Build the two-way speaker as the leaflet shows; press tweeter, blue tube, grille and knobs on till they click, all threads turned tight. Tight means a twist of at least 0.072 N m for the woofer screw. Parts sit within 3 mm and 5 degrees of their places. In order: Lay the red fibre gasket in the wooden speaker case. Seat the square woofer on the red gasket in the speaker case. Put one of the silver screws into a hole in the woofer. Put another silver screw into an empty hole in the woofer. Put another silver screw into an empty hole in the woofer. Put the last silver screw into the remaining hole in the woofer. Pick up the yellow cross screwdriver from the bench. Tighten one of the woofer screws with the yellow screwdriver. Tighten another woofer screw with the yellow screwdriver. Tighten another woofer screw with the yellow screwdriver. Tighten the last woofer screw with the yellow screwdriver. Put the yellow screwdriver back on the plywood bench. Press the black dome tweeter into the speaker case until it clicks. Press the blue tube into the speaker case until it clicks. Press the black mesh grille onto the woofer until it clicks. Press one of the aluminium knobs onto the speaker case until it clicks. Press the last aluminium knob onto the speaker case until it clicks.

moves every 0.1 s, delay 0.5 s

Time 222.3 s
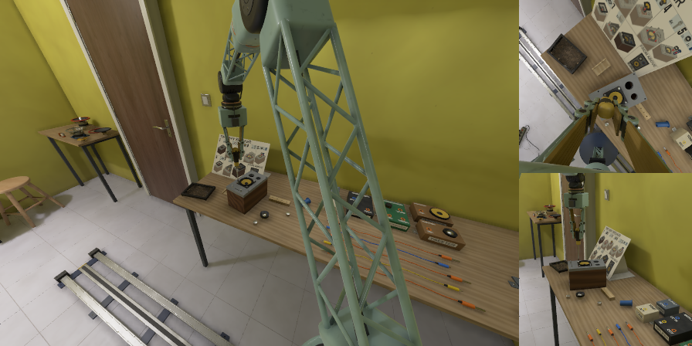C532 R467602451500600500592500540030e507475348 E476532

R499500498500461500500
R499499498500461500500
R500500499500461500500
R500500499500461500500
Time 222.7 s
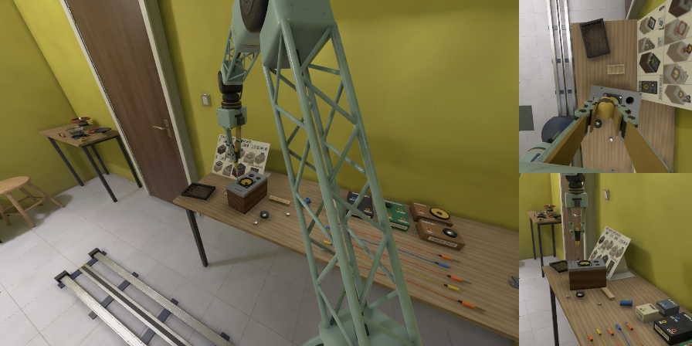C532 R467602450500600500553500585030e507474348 E476532

R500500498500460500500
R501499498500460500500
R501500499500470500500
R500502500500487500500
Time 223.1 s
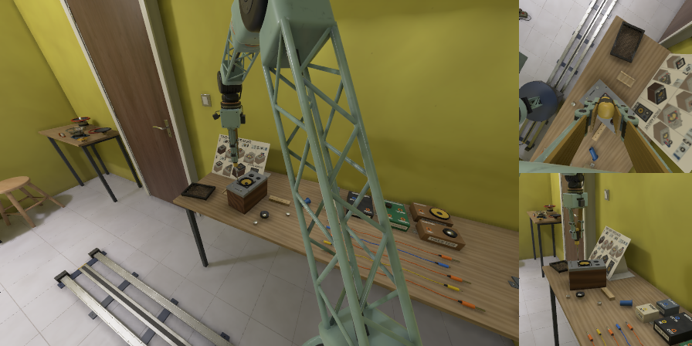C532 R467602450500600500494500600030e507474348 E476532

R500504500500497500500
R500505500
R500505500500509500500
R500503501500526500500
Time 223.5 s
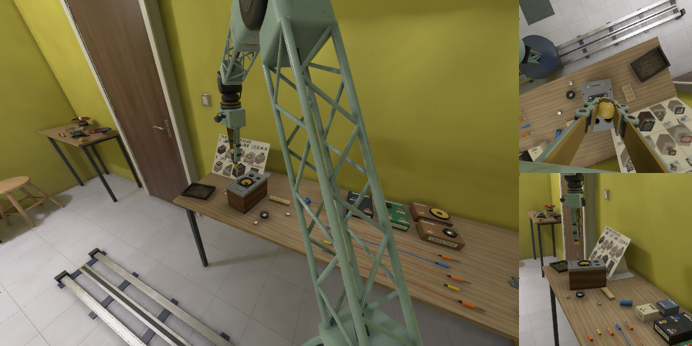C532 R467602449500600500439500579030e507474347 E476532

R499503501500536500500
R499503502500539500500
R500503502500540500500
R500503502500540500500
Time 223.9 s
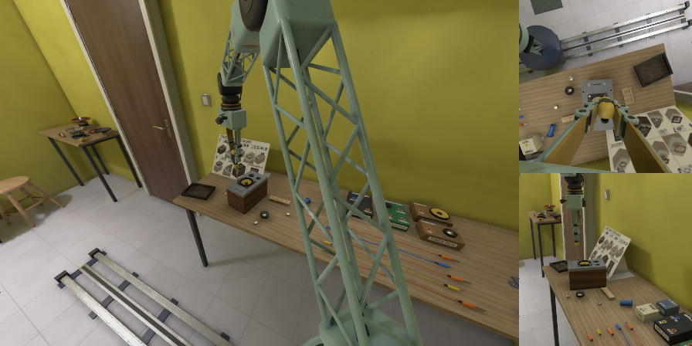C532 R467603449500600500435500576030e507474347 E476532

R501503501500540500500
R501503501500541500500
R501503501500540500500
R501503501500540500500
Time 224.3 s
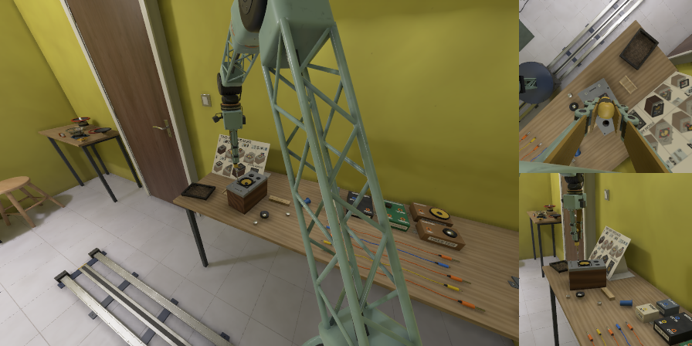C532 R467603450500600500483500599030e506474348 E476532

R501503501500540500500
R501503500500540500500
R501503500500540500500
R501503500500540500500
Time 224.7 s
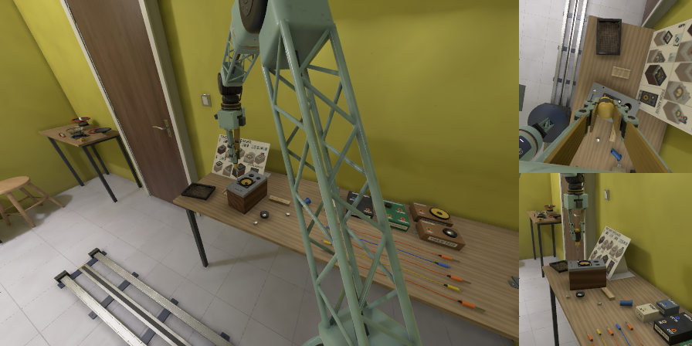C532 R467603450500600500543500590030e506475348 E476532

R502503500500540500500
R502503500500540501500
R502503500500541501500
R501503500499540500500
